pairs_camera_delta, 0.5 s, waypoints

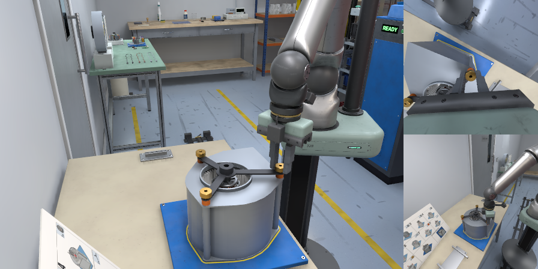R 183 72 758, 2 91 42, 73 28 -63, 24. Base. Camera 586, -2 -91 -42

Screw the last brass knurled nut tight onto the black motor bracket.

position x=+0 y=+0 z=+0 rotation rx=+0.3 ry=+12.1 rz=+5.6 grip=-23 | base forward=+0 left=+0 turn_left=+0.0
